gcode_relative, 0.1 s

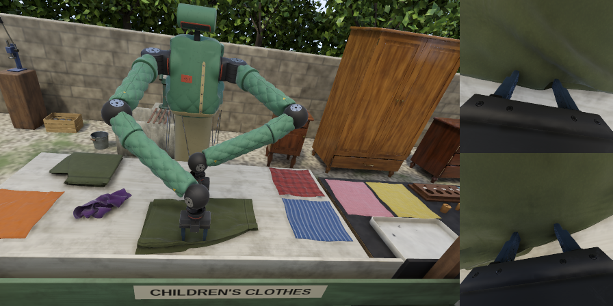R 928 60 817, -1 0 -100, 0 100 0, 70. L 710 59 819, 0 1 -100, 0 -100 -1, 68. Base. Camera 1568 56 1565, -86 13 -48, 8 99 12

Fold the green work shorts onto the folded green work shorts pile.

T1 G91 G1 X3.4 Y0.0 Z-0.1
